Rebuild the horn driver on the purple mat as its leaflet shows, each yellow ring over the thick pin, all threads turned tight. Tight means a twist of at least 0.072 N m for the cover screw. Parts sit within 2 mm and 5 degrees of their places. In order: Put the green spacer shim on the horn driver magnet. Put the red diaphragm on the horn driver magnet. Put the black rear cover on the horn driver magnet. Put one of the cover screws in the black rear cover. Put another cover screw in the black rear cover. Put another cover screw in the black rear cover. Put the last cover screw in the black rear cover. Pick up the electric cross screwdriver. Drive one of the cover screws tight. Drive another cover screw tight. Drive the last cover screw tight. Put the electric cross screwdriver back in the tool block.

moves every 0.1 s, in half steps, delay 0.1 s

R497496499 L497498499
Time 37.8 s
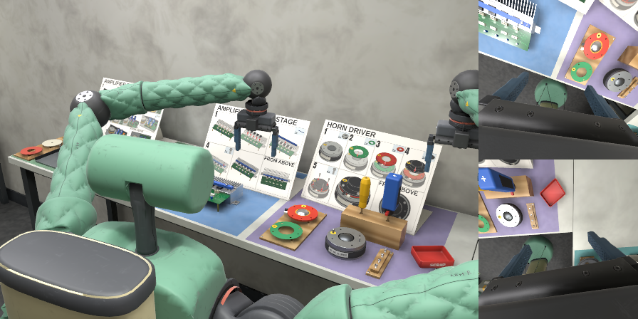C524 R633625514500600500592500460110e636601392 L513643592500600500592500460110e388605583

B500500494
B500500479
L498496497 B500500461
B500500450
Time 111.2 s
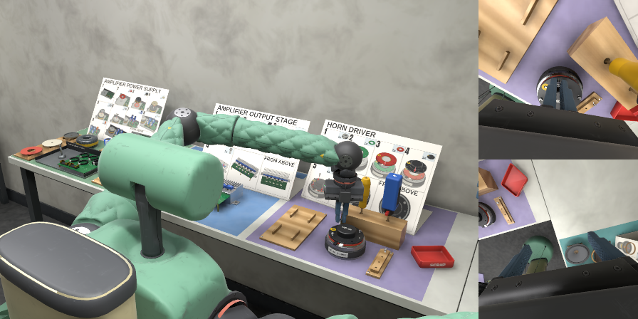C524 R648625477500600500582500443110e627601356 L578688563500600500600500490008e454620590

L497504499
L497504499
L497498499
hold
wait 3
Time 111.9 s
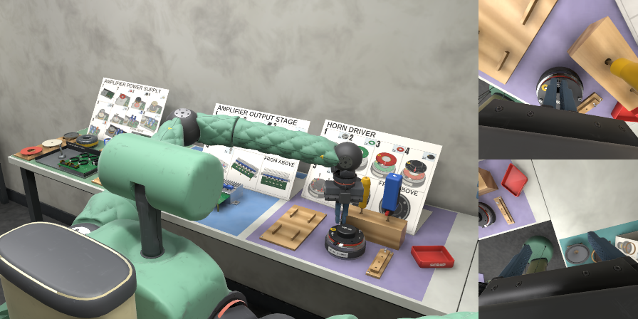C524 R648625477500600500582500443110e627601356 L578689563500600500600500490008e455621591

hold
L497496499
L497492499
L496490498
L499492494
L502496492
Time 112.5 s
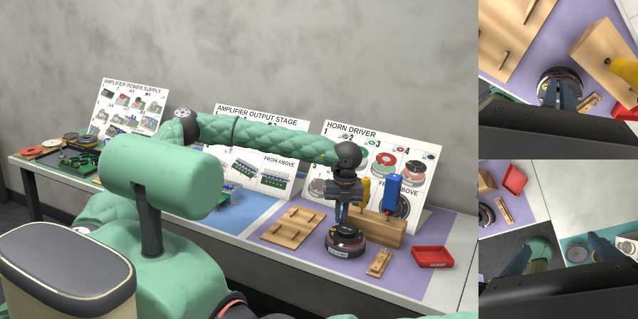C524 R648625477500600500582500443110e627601356 L578688563500600500600500490008e454620591

L501500494
L499502498
L497502499
L497502499
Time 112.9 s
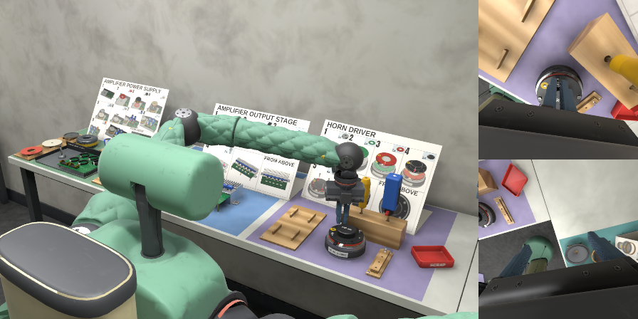C524 R648625477500600500582500443110e627601356 L579689562500600500600500490008e455621590

L497506499
L497508499
L497510499
L497508499
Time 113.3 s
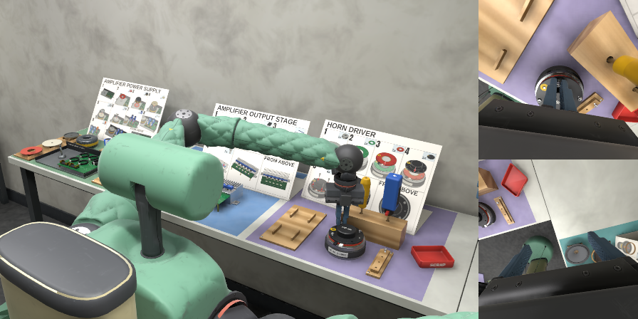C524 R648625477500600500582500443110e627601356 L579690562500600500600500490008e455622591

L497504499
hold
hold
L497498499500500500511
hold
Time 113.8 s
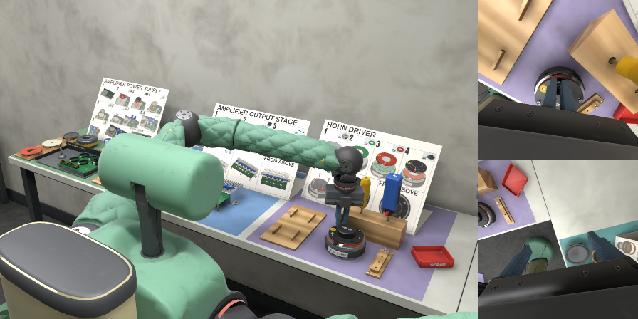C524 R648625477500600500582500443110e627601356 L579692562500600500600500490008e455622591

hold
L497496499
L497492499
L497478499
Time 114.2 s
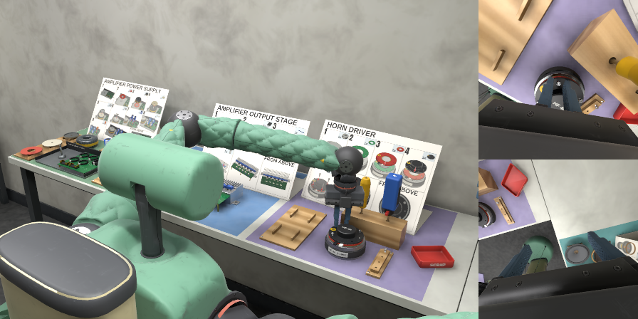C524 R648625477500600500582500443110e627601356 L579691562500600500600500490019e455622591

L500462493500502500500
L509446476500508500500
L522442456500514500500
L542448442500520500500e564484470
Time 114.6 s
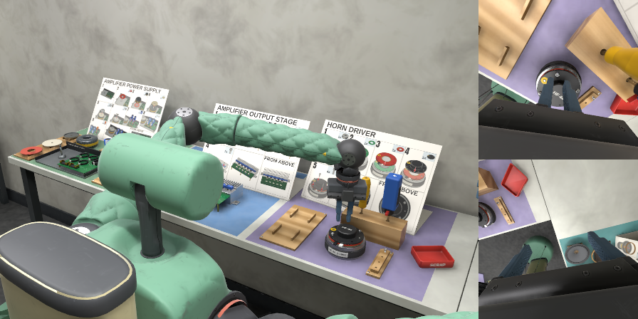C524 R648625477500600500582500443110e627601356 L581682557500600500599500485019e458618588

L558466438500522500500e579490464
L573486436500520500500
L579506445500514500500
L580526458
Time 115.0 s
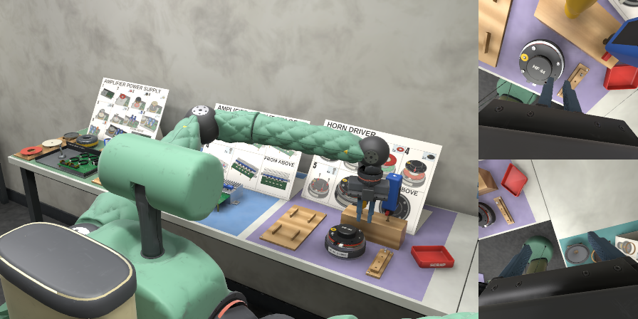C524 R648625477500600500582500443110e627601356 L595679545499600500596501472019e474617581

L577540472
L556556489
L533562503501502497500
L511554507
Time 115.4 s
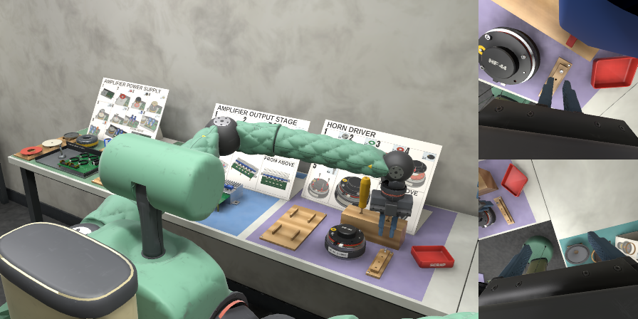C524 R648625477500600500582500443110e627601356 L607688541499600500596501471019e485622576

L499534503
L497516499
L497504499e515510493
Le514502492
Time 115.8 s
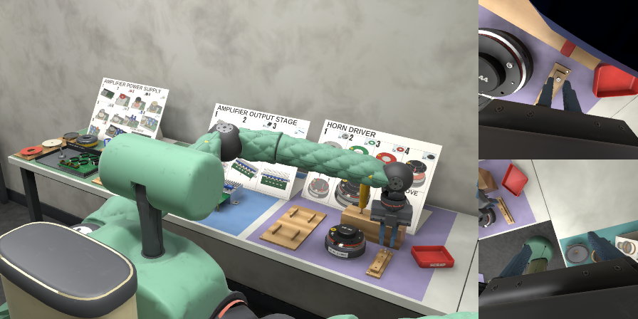C524 R648625477500600500582500443110e627601356 L608695542500600500595500470019e486627576

hold
hold
L497506499
L497518499
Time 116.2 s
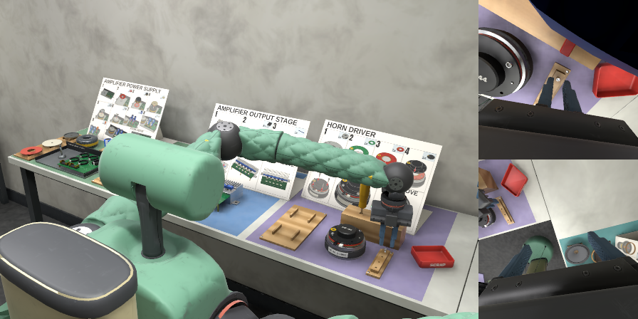C524 R648625477500600500582500443110e627601356 L608695542500600500595500470019e486626576

L497522499
L498518501
L497510499
hold
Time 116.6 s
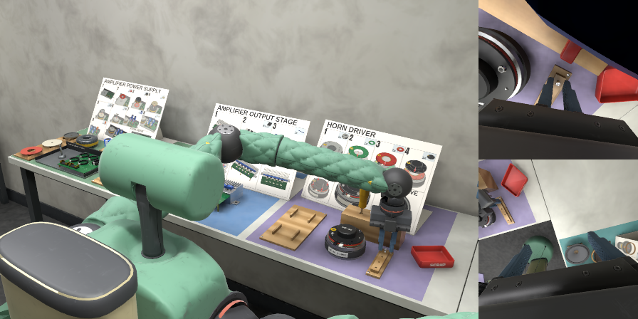C524 R648625477500600500582500443110e627601356 L608700542500600500595500470019e487628576

L497496499
hold
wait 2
L497496499500500500492
hold
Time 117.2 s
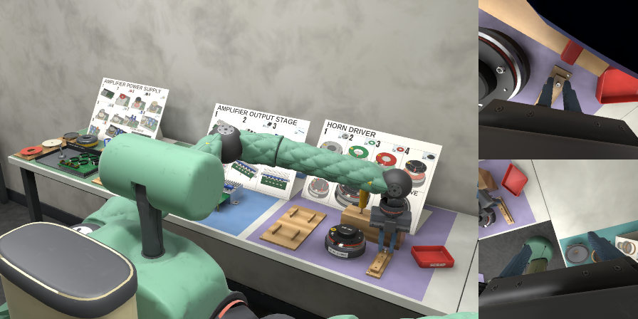C524 R648625477500600500582500443110e627601356 L608700542500600500595500470019e487629576

hold
L497498499500500500496
hold
L497498499500500500497
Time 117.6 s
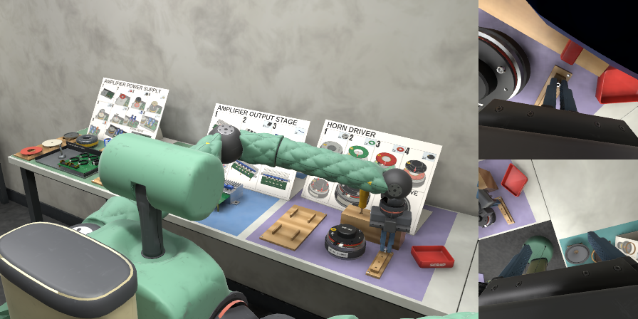C524 R648625477500600500582500443110e627601356 L608700542500600500595500470008e487629576

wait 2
L497486499
L497466499
L492442495500494500500
L484424489500484500500
L468414487500474500500
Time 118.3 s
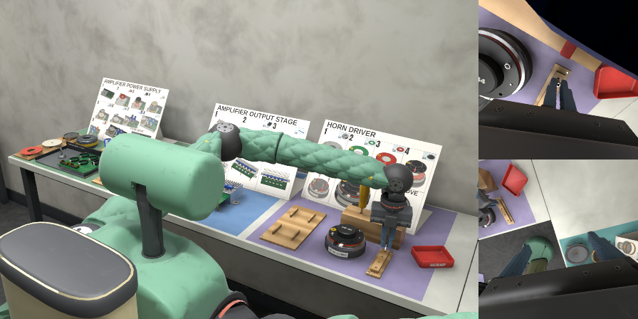C524 R648625477500600500582500443110e627601356 L608695542500600500596500471008e486626576

L450416488500466500500
L433436494500464500500
L420458500500464500500e443468521
L416492505500464500500e443484526
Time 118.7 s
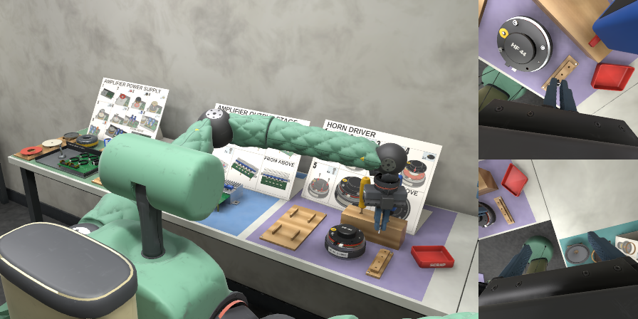C524 R648625477500600500582500443110e627601356 L597678540500600500600500496008e474613579

L422526506500468500500e447502528
L439544504498474501500
L466544502498486501500
L487530498500494500500
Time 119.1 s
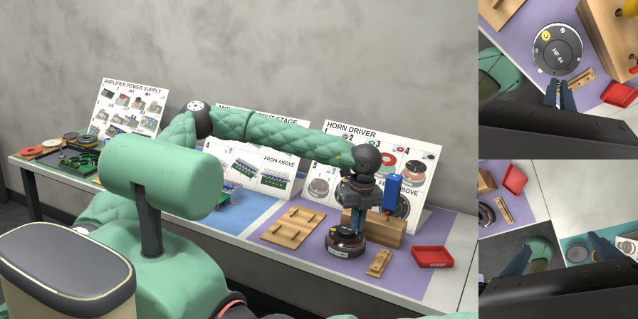C524 R648625477500600500582500443110e627601356 L583684541500600500599500517008e465614584

L496514500500498500500
hold
hold
hold
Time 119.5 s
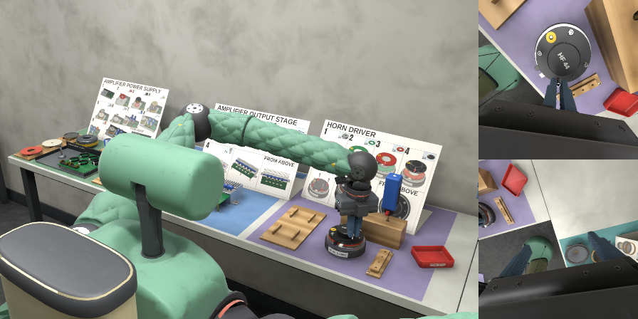C524 R648625477500600500582500443110e627601356 L583687541500600500598500519008e464615585

L497500499
L499504498
L498506497
L496504498
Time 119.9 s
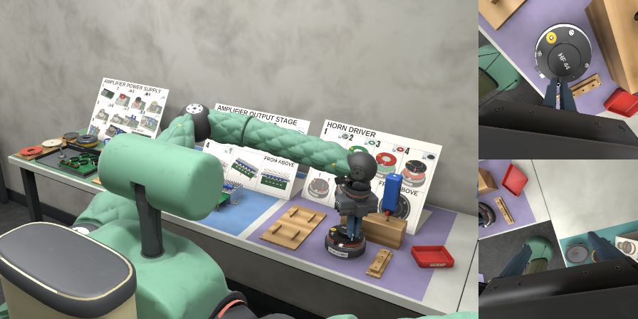C524 R648625477500600500582500443110e627601356 L582687541500600500598500518008e465615585

L497502499
L497502499
L497504499
L497506499
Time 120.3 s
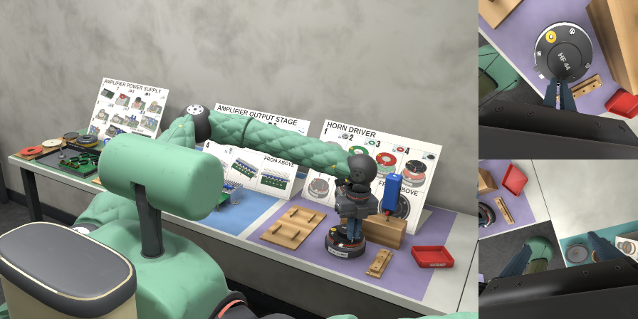C524 R648625477500600500582500443110e627601356 L582689541500600500598500518008e465616585

L497508499
L497510499
L497508499
L497502499
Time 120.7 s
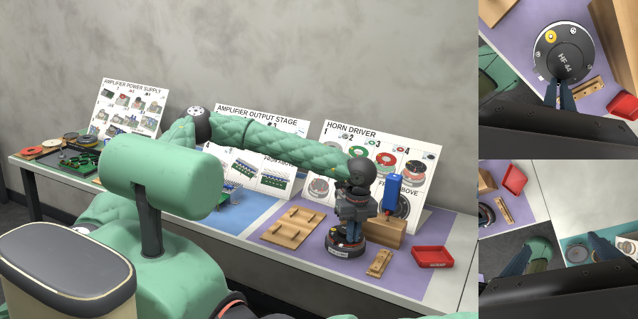C524 R648625477500600500582500443110e627601356 L582691541500600500598500519008e465617585

L497496499
hold
hold
hold
hold
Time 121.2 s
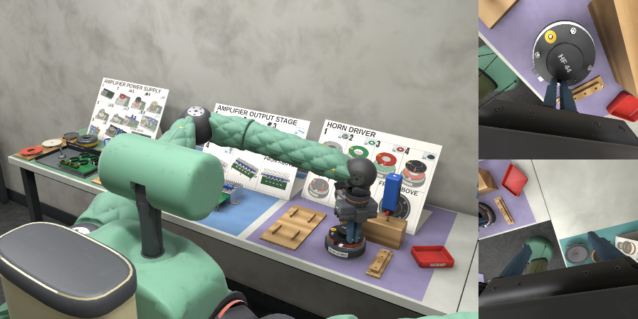C524 R648625477500600500582500443110e627601356 L582691541500600500598500518008e465617585

hold
L497496499500500500540
L497496499500500500540
L497496499500500500540
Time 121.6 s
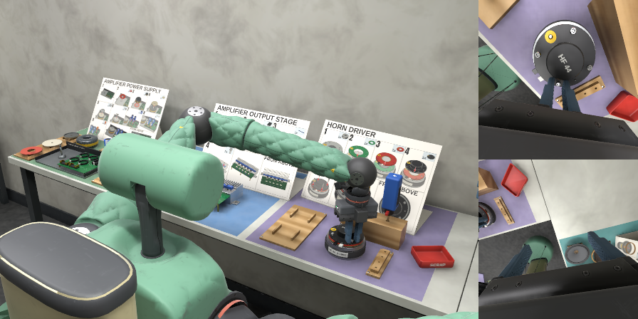C524 R648625477500600500582500443110e627601356 L582691541500600500598500518027e465617585

L497498499500500500528
hold
hold
hold
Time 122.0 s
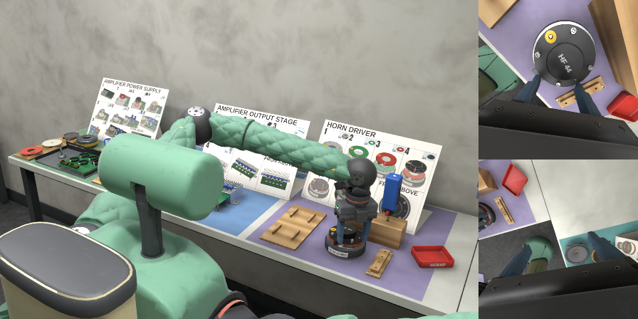C524 R648625477500600500582500443110e627601356 L582691541500600500598500518066e465617585

hold
L497490499
L497474499500498500500
L500450500500494500500
L504426502500488500500
L509408504499480498500
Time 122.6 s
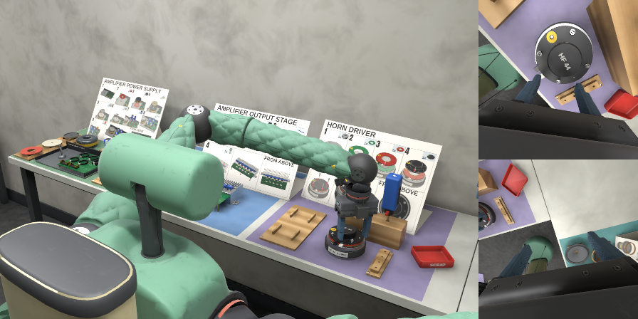C524 R648625477500600500582500443110e627601356 L583685541499600500598501521066e465613584

L516400507502472499500e514456477
L521400511500468500500e520452471
L526400512500468500500
L529402517500466500500
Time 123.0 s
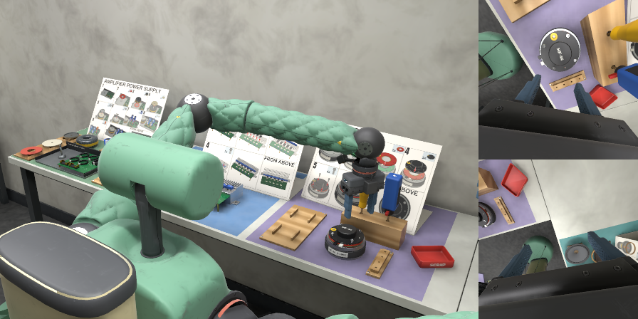C524 R648625477500600500582500443110e627601356 L586667542500600500593500538066e465605581

L532404522502464499500
L537408529500464500500
L544416534500464500500
L552430543500466500500
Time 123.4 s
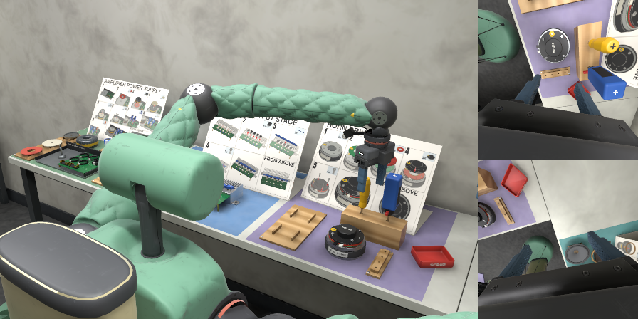C524 R648625477500600500582500443110e627601356 L594648547500600500580500560066e469596574

L564450555502466499500e571496454
L569476559502468499500e578512455
L564506555502474499500e577530462
L553528548502480499500e570540473
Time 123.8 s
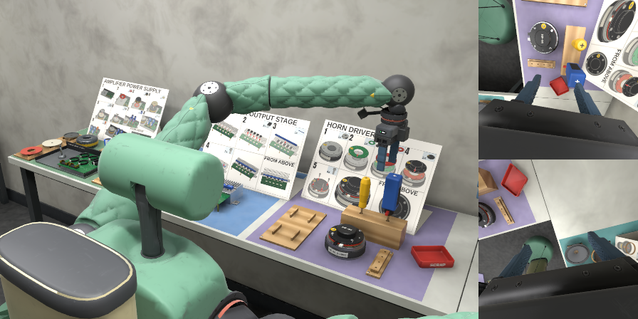C524 R648625477500600500582500443110e627601356 L607638557499600499564501577066e480594566

L530538531502488499500e550538486
L511530514502494499500
L499516503
hold
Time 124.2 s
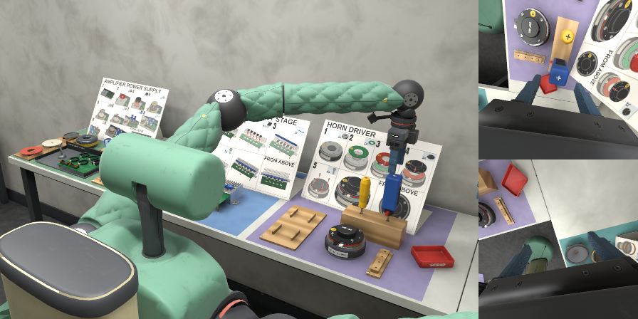C524 R648625477500600500582500443110e627601356 L615644564499600500555501583066e487598563

hold
hold
hold
L498514501502500499500
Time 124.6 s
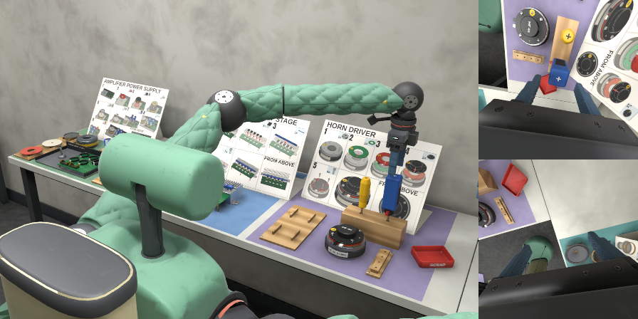C524 R648625477500600500582500443110e627601356 L615645564500600500555500583066e488599563

L498532501
L498552501502500499500
L498562501
L497568499
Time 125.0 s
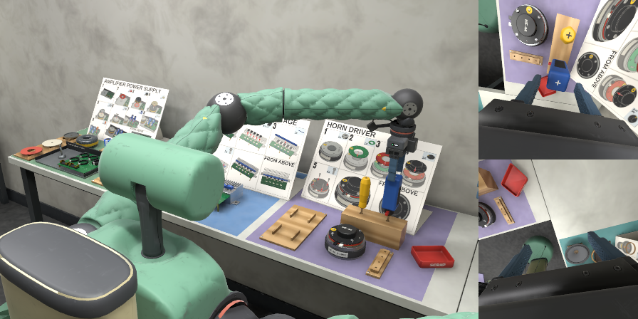C524 R648625477500600500582500443110e627601356 L615651564500600501555499583066e488601565

L496566498
L496550500
L496536498
L496516498
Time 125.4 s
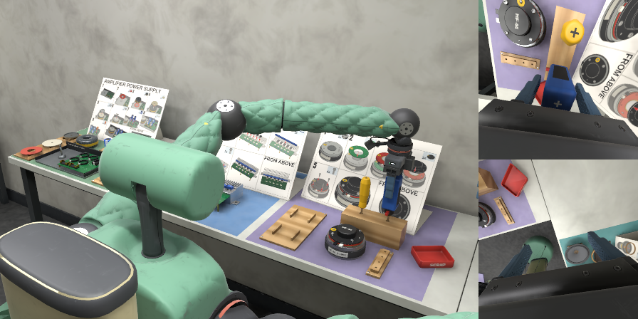C524 R648625477500600500582500443110e627601356 L615665564500600501555499583066e487607568

hold
hold
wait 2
L497496499500500500460
L497496499500500500460
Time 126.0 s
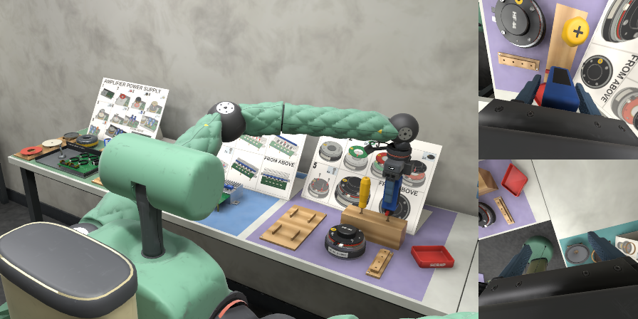C524 R648625477500600500582500443110e627601356 L615667564500600501555499583066e487608569

L497496499500500500460
L497496499499500498460
L497496499499500498460
L497496499500500500490
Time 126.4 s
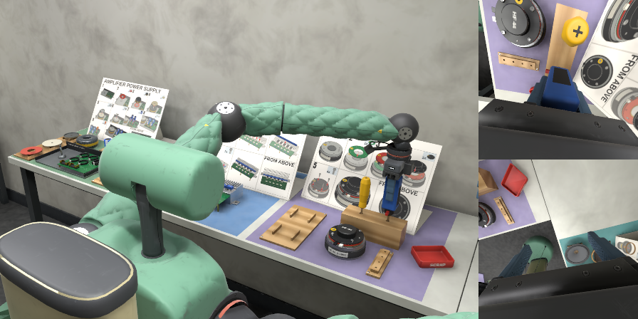C524 R648625477500600500582500443110e627601356 L615667564500600501555499583042e487609569

L497486499502500499490
L497464499502500499490
L496436500e515480479
L494414499
